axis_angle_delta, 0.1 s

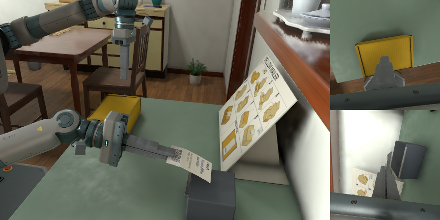R 911 -369 138, 98 1 -18, -18 0 -98, 0. L 690 0 187, 0 -14 -99, 0 -99 14, 0. Base. Camera 975 -923 541, -13 88 -45, 99 16 4

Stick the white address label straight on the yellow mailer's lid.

right position: -4.7 4.6 0.2; rotation: 0.55 -0.40 -0.74 0.2; gripper: 0.0
left position: 0.0 0.0 0.0
